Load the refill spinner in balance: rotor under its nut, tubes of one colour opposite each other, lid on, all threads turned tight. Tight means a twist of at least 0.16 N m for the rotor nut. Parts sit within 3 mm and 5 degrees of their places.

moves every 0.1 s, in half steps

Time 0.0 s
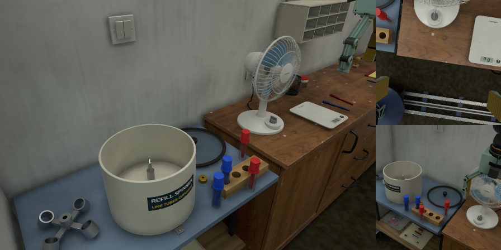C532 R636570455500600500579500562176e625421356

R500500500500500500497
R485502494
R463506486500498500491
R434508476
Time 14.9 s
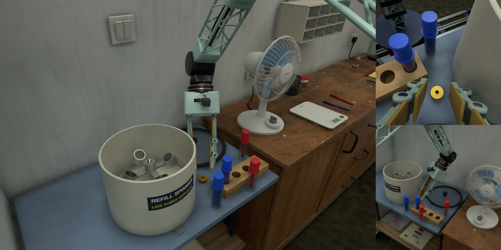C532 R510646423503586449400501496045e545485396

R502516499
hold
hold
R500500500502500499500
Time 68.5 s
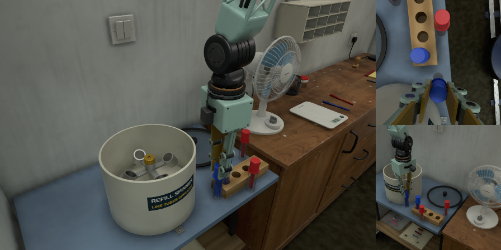C532 R520624392501600502541501409029e551432351

R500382500509494485500
R500378500509492482500
R493378501509492482500
R483380501509492480500
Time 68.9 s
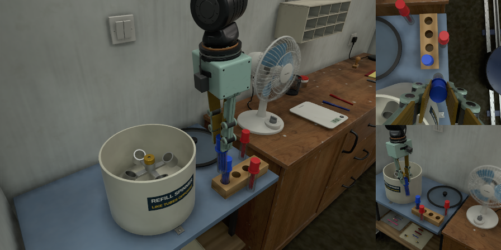C532 R520599392510599509546503411029e558419333

R457390504511492478500
R433408506511490476500
R405434507511490476500
R388460508512490477500
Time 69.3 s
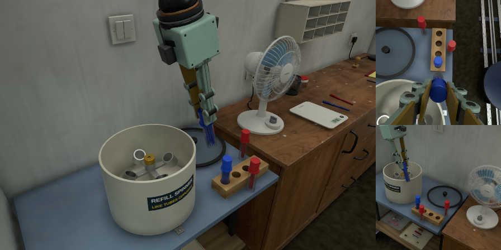C532 R505578393524595518553502415029e553416322

R377484507512492480500
R374498507512492483500
R374508507510492484500
R377518507510492487500
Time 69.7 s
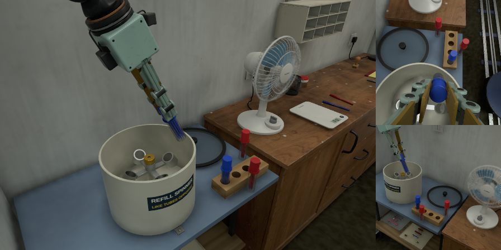C532 R482576394535590524557500418029e531428322

R394542506508492488500
R420566506508492491500
R461584509
R497584513
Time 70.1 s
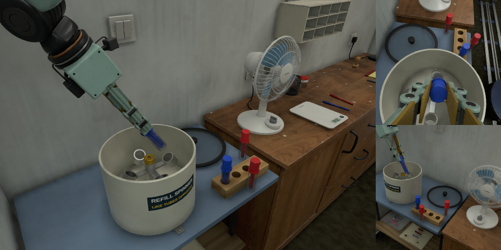C532 R466590395542586530560498420029e513444324

R516564513
R513542510
R508518504
hold
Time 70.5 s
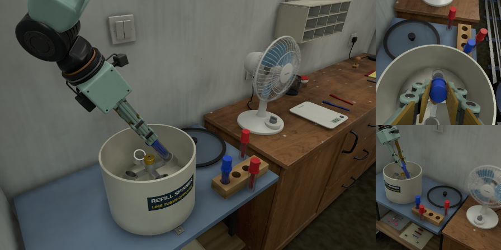C532 R468598397540587530561500421029e511446327

hold
R500500500
R501502502
R504508505
R508514507
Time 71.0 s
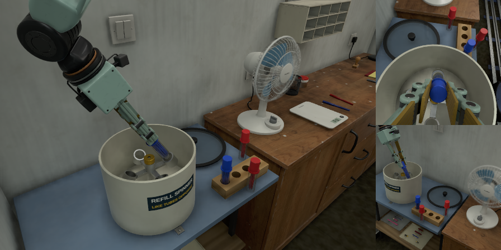C532 R468598397540587530561500420029e511446328

R511518507
R512522508
R514532511
R518542513
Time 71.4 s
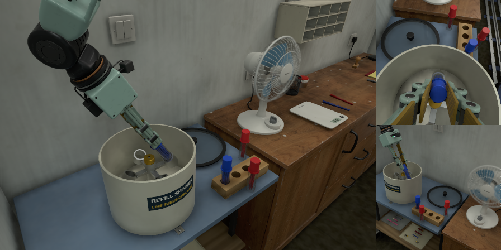C532 R471603399540587530561500420029e511448330

R520546515
R521544516
R521544516
R521544514
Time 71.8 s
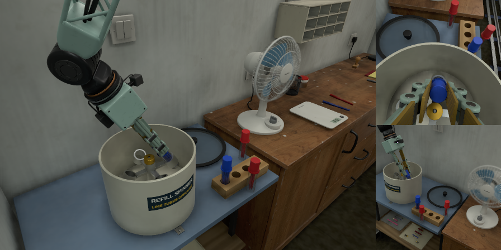C532 R475613403540587530560499420029e509453335

R516538513
R513528510
R507516505
hold
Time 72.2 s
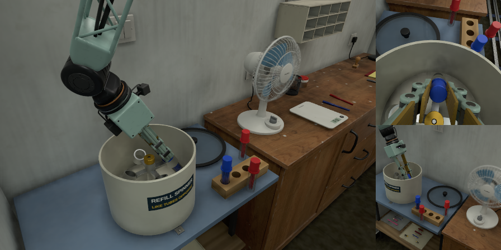C532 R478619405540587530561500420029e508456337

hold
hold
R503500500500500500516
hold
hold
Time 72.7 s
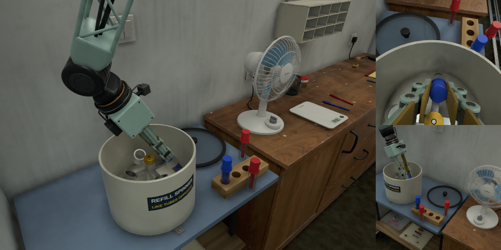C532 R478619405540587530561500420031e508455337

hold
hold
hold
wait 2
R491482495
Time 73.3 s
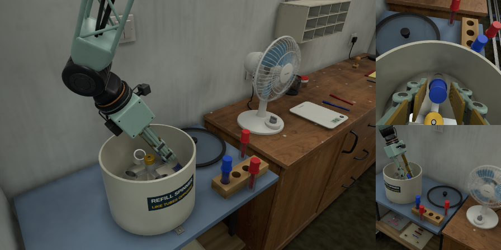C532 R478619405540587530561500420046e508456338

R482460487500500500503
R476436480498500501500
R482424484497500505500
R518424493490498510500
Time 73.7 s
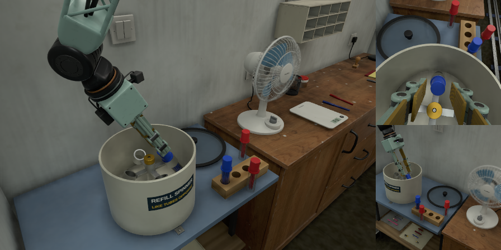C532 R474608402538588530561500421049e512449333

R559436503485498517500
R597460515482498519500
R613480519482498519500
R619494520483498517500
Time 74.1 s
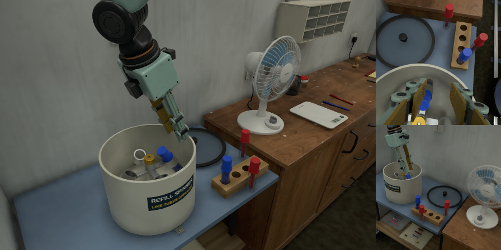C532 R488599403528593523563500422049e533433334

R620500519483498517500
R619504517483498517500
R616512517484498518500
R608530516482498519500
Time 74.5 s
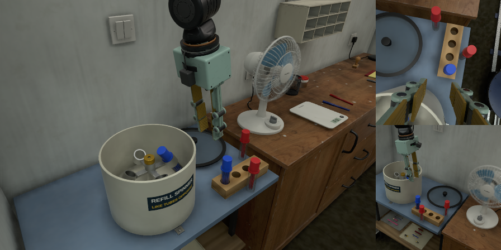C532 R516600407513599511565500424049e554425341

R593552513482498519500
R554572510486498514500
R518578503490500510500
R499564498495500504500
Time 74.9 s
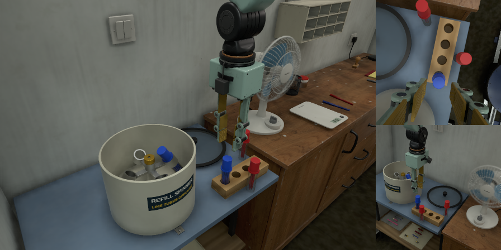C532 R529613409501600501566500425049e562429354

R499542498498500501500
R499518498
hold
hold
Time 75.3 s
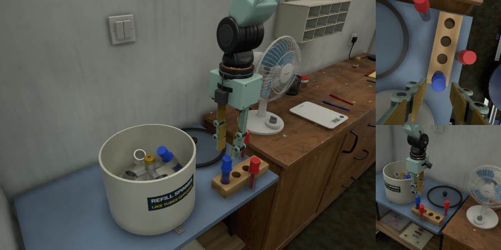C532 R529619409500600500566500425049e560433358

hold
R500518500
R503534500
R503548500
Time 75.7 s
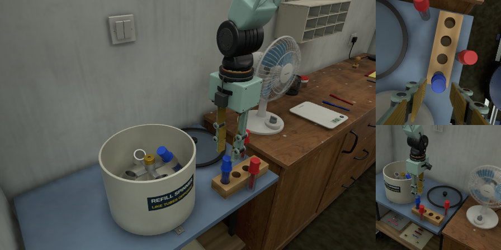C532 R529622409500600500566500425049e559435360

R503546500
R500540500
R500534500
R502518499
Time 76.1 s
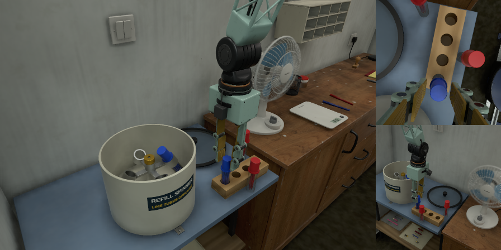C532 R529631409500600500566500425049e556440365

R502506499
hold
R500500500500500500460
R500500500500500500460
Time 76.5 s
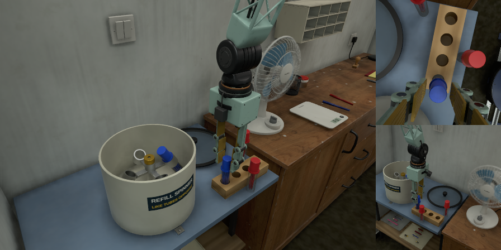C532 R529632409500600500566500425049e556441365

R500500500500500500460
R500500500500500500463
hold
hold
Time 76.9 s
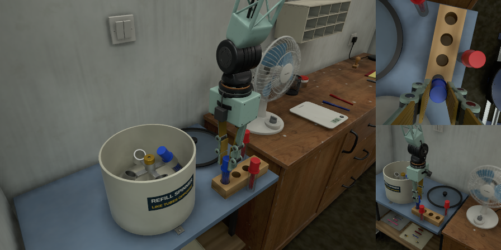C532 R529632409500600500566500425029e556441365

hold
hold
R500478500
R500452500
R500426497
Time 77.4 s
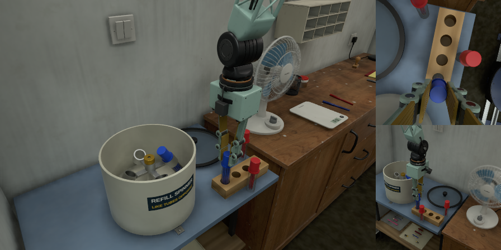C532 R529625409500600500566500425029e558438362

R500412500497500503500
R500396500494500505500
R496384501490500510500
R486378499487502513500
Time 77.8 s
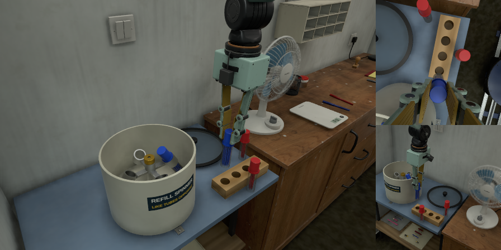C532 R529603409495600497565501424029e567425351

R475378497486502514500
R457384494484502518500
R437396492484502518500
R412418489482502519500
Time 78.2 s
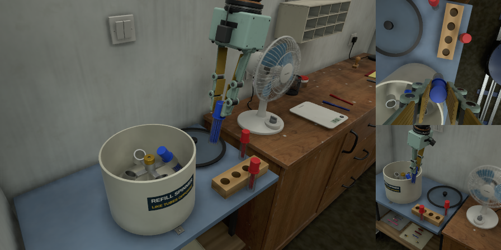C532 R518579408484598489564501423029e574417341

R391440485482502519500
R379470484484502518500
R375490482487502518500
R371508483488502520500
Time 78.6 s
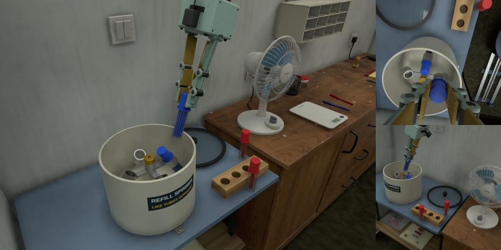C532 R494573404475595479563500422029e567420342

R375522482486502521500
R395552485486504521500
R419578488486504521500
R448590490489504519500
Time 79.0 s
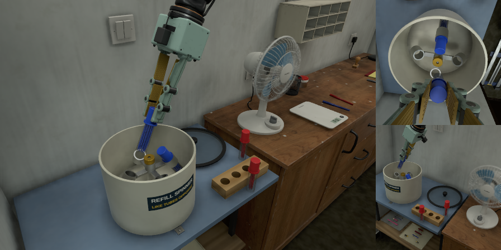C532 R474585401465589471562499421029e556430351

R471588490493504513500
R483570488
R488546489
R492520493
